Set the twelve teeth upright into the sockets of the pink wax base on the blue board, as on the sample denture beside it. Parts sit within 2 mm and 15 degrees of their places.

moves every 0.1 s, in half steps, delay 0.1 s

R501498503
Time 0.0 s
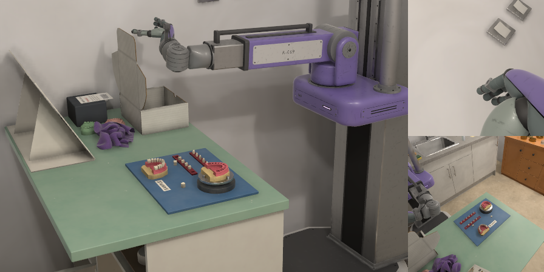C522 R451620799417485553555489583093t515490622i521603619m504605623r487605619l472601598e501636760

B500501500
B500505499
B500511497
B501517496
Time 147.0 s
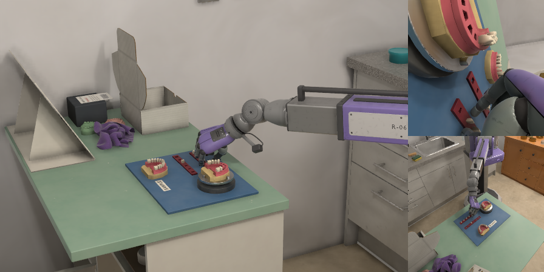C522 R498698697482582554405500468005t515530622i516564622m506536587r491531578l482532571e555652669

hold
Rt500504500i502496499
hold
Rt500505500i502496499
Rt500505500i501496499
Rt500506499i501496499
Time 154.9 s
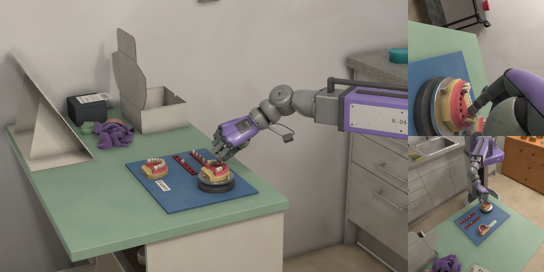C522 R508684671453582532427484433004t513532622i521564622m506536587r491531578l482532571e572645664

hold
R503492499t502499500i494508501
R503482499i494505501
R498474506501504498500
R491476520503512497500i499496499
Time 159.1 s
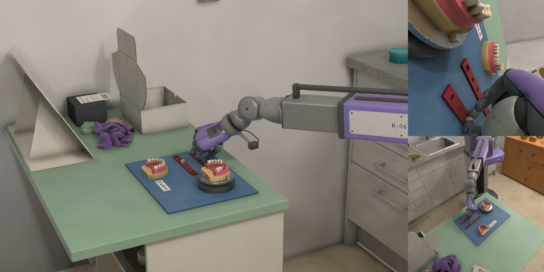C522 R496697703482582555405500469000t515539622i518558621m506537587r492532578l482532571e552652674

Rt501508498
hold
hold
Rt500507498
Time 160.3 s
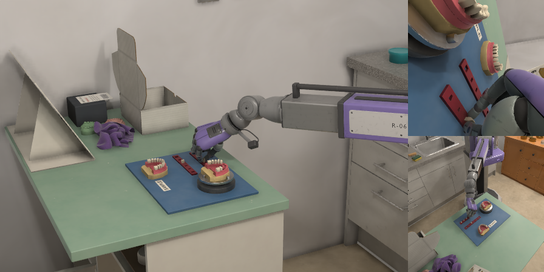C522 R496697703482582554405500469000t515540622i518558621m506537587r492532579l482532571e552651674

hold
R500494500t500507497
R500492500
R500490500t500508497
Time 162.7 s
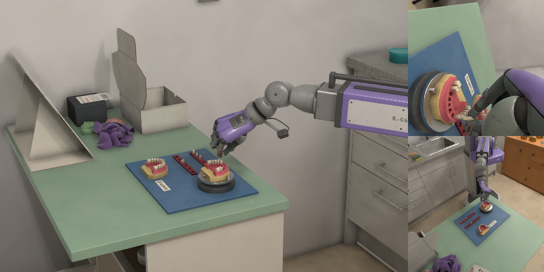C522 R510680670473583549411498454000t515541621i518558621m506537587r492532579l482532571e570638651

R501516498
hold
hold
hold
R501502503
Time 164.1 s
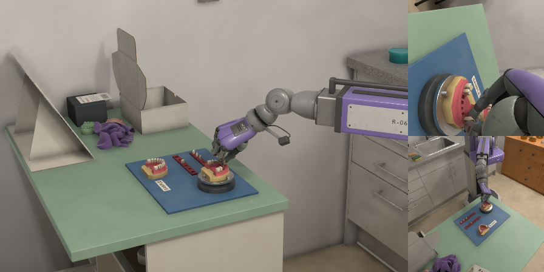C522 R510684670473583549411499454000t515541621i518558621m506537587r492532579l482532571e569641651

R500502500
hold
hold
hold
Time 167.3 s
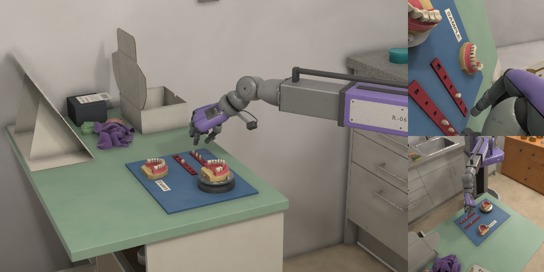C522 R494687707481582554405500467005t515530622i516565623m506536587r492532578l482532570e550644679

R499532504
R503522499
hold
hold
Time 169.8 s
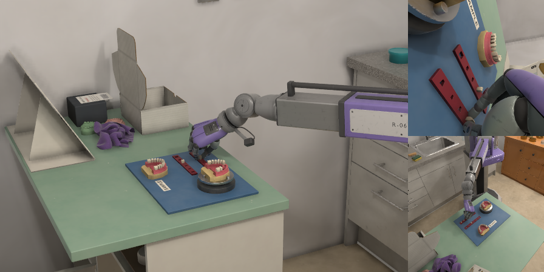C522 R494697708482582554405500469000t516540622i518559621m506537587r492532578l482532570e549652680

hold
hold
R501498498t500508497
hold
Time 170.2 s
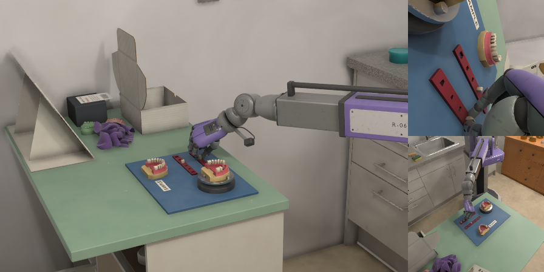C522 R494697708482582554405500469000t515541621i519559621m506537587r492532578l482532570e549652680

R500496500
hold
R500494500
hold
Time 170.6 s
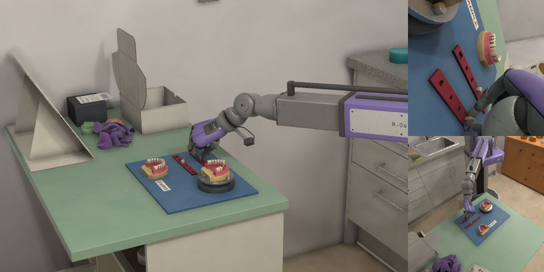C522 R493697708482582554405500469000t515541621i519559621m506537587r492532578l482532570e549652680

R503494499
hold
R501494498
R500494500
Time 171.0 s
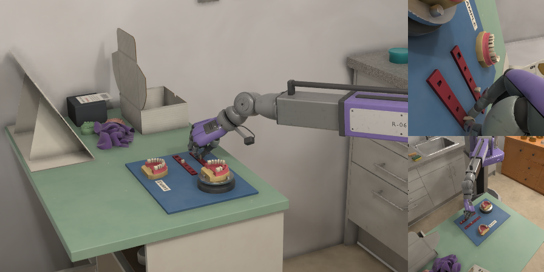C522 R493696708482582554405500469000t515541621i519559621m506537587r492532578l482532570e549651679

R500492500
R502490501
R503486499
R503486499
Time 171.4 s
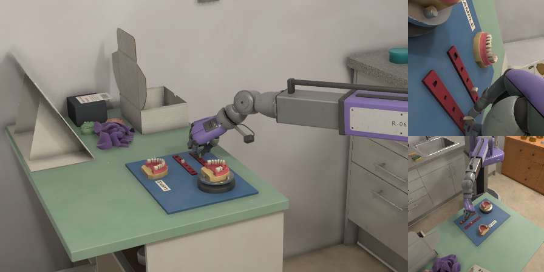C522 R493694708482582554405500469000t515541621i519559621m506537587r492532578l482532570e549650679

hold
R500496500
hold
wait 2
R503486499
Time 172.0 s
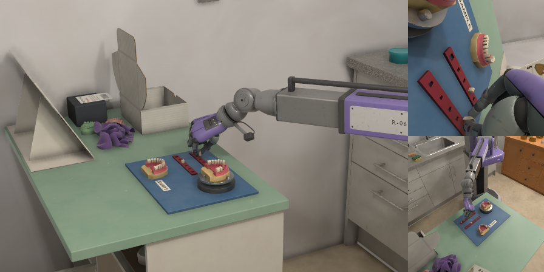C522 R493693708482582554405500469000t515541621i519559621m506537587r492532578l482532570e549649679

R503474499
R505458493500502500500
R508450484499504502500
R515450463499508502500
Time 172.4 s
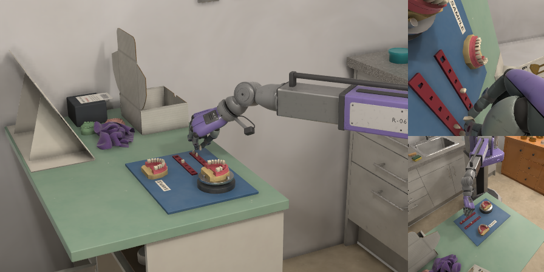C522 R494686707483582554405500470000t515541621i519559621m506537587r492532578l482532570e550643678

R523454445499512502500
R533464423497514501500
R538472409497516501500
R540482402497516501500
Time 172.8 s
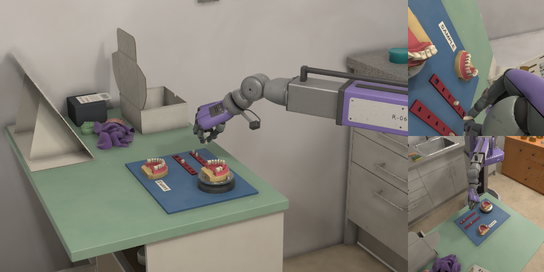C522 R499679695486583555403498477000t515541621i519559621m506537587r492532578l482532570e554638668

R540488402497516501500
R537494411497514501500
R533500423499514502500
R525510439499512502500
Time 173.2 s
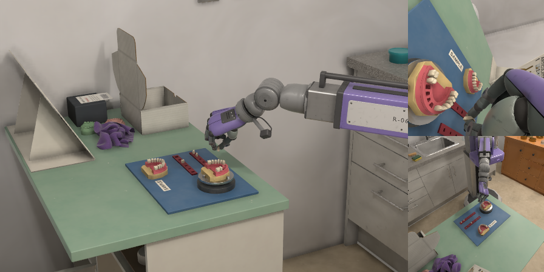C522 R508677674491583555401497490000t515541621i519559621m506537587r492532578l482532570e564636644

R518518453498510499500
R511522474498506499500
R505522491
R502514501
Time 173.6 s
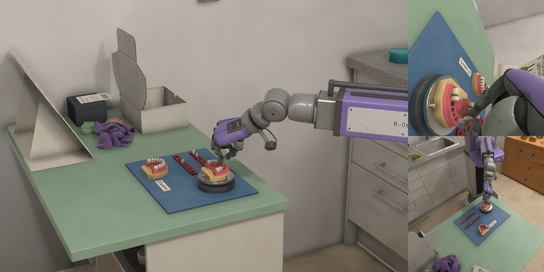C522 R511682667494583555400496494000t515541621i519559621m506537587r492532578l482532570e566639637

hold
R500500500
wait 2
R502498501
hold
R502500501
R501502503
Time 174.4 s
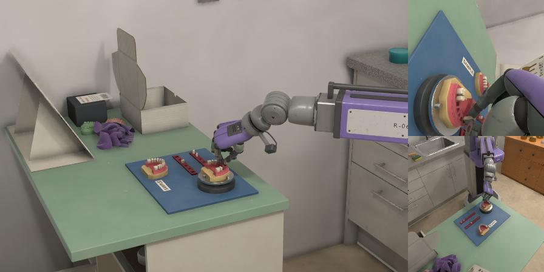C522 R511682667494583555400496494000t515541621i519559621m506537587r492532578l482532570e566640638

R501504503
R500504500
R500504500
R502504501
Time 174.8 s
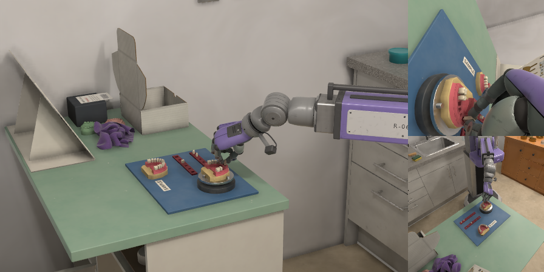C522 R511683668494583555400496494000t515541621i519559621m506537587r492532578l482532570e565641638

R502504501
hold
hold
hold
hold
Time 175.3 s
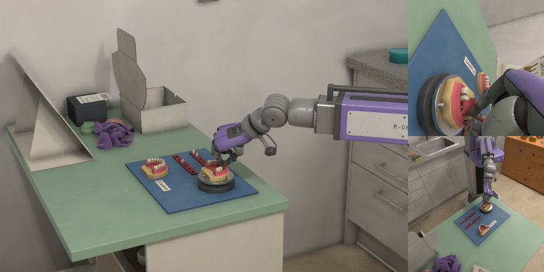C522 R511684668494583555400496494000t515541621i519559621m506537587r492532578l482532570e566641638

R502502501
hold
hold
R500498500
hold
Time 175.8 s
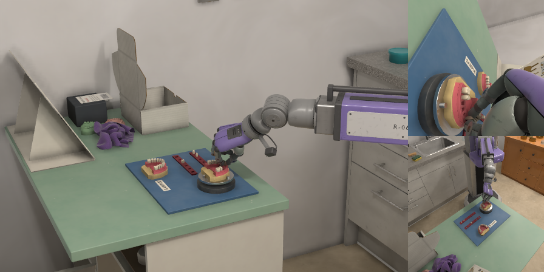C522 R511685668494583555400496494000t515541621i519559621m506537587r492532578l482532570e566642638

hold
hold
Rt499496500i499502500
hold
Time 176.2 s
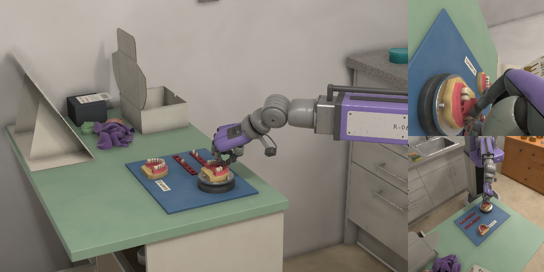C522 R511684668494583555400496494000t515541621i518559621m506537587r492532578l482532570e566642638

Rt500496500
Rt499495500i500502500
Rt499494500i501504501
Rt498495500
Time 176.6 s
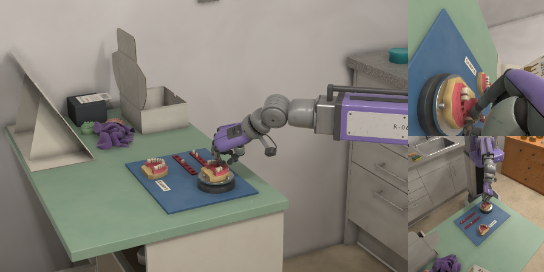C522 R511684668494583555400496494000t515536621i518561621m506537587r492532578l482532570e566642638

Ri501501500
Ri501500500
hold
Ri501499500
hold
Ri501499500
hold
R502494501t502499500i495508501
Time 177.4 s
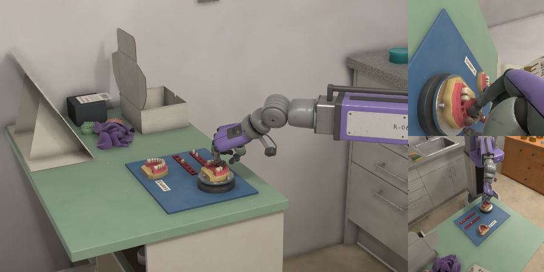C522 R511684668494583555400496494003t513532621i520563622m506537587r492532578l482532570e566642638

R502484501i495506501
R497474508
R493470519502496501500i499499500
R486476535503494499500i499497500
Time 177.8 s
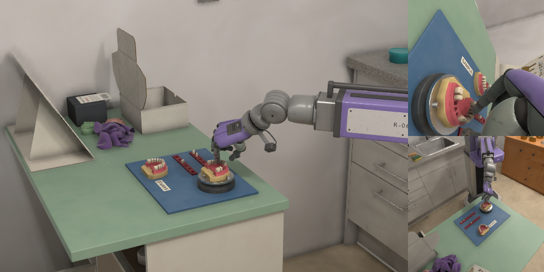C522 R510680669493583555400496493007t515531621i516568623m506537587r492532578l482532570e565638639

R479486554501490498500i500497500
R471494570501488498500i500501500
R467498584502486501500t501506499i501496499m500499498r500499498l500500499
R464502591502486501500t500500501i500498500m500500499r499500500l500500501
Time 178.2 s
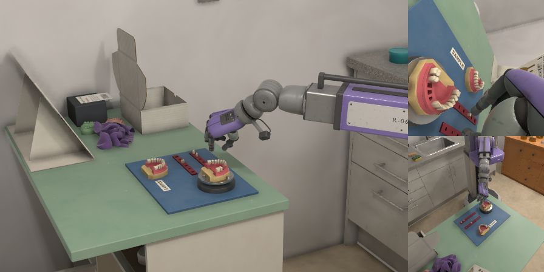C522 R504679683490583555401498485005t515532621i516566623m506536587r492531578l482532570e560637652

R463506595503486499500t500502500i500496500m500500499l501500500
R463512595503488499500t501504499i501493499m500499497r500499496l501500498
R464516591503488499500t501507497i501491498m500498496l502499496
R467522582503488499500t500497500i500503500m500500501r500500501l500501501
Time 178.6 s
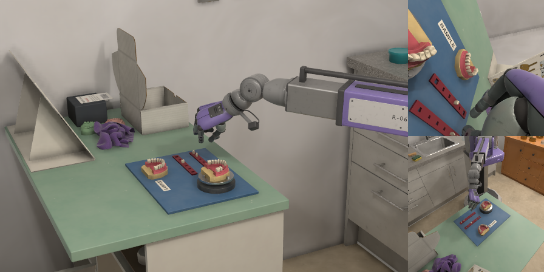C522 R496681702486582555403499476000t516537620i516558622m506535584r492531575l482532568e551639672

R474528569500488500500t499494502m500501503
R480534550500490500500l500501502
R489540532502492501500i500502501l500500502
R495538513t500499500i500497500
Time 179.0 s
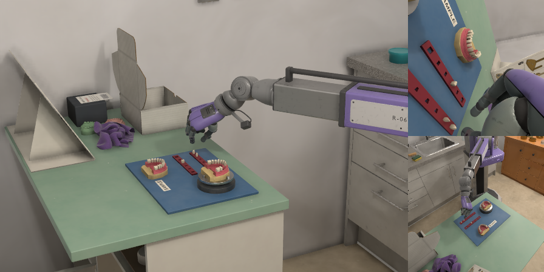C522 R491687713483582554405500469004t515531622i516564622m506536586r491531578l482532570e547642682

R501530504i499500500
R502518501
R501506498i500502500r500500499
R501500498
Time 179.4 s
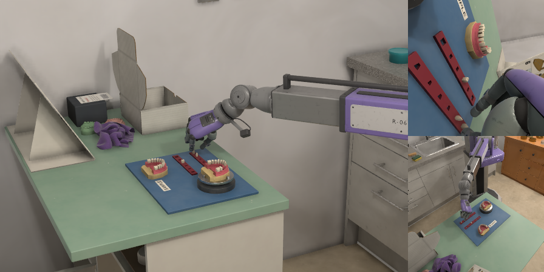C522 R491693714482582555405500468005t515531622i515564622m506536587r491531579l481532571e547648684

hold
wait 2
R502504501
R500512500
R500516500
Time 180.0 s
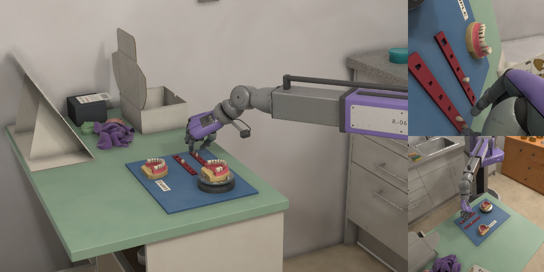C522 R491694714482582555405500468005t515531622i516565622m506536587r491531578l481532571e547650684

R501516498
R503512499
R502508501
hold
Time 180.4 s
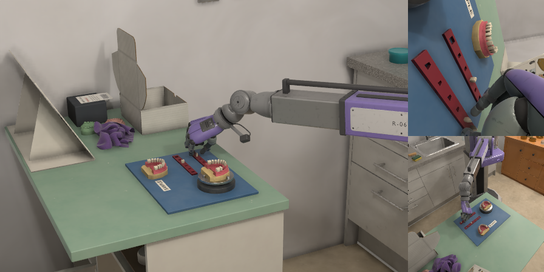C522 R491697714482582555405500468005t515531622i516565622m506536587r491531578l481532571e547652684

hold
R501498498
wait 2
Rt500504500i501496499
hold
Rt500504500i501496499
